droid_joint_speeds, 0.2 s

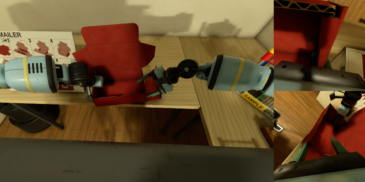R joints 102 37 -99 100 -68 35 -104, 488 -21 893, 1 75 -66, 53 56 64, 75. L joints 107 46 -109 107 -127 61 -105, 540 233 826, 41 1 -91, -1 100 1, 12. Torso joints 435. Base. Head 2 56. Camera 168 2 1334, 56 2 -82, 4 -100 0

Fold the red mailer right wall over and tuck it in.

[0.09, 0.12, 0.01, 0.13, 0.02, 0.08, 0.06, 0.33, 0.00, -0.02, 0.01, 0.02, -0.04, 0.05, 0.07, 0.96, 0.000, 0.000, 0.000, 0.00, 0.00, 0.00]
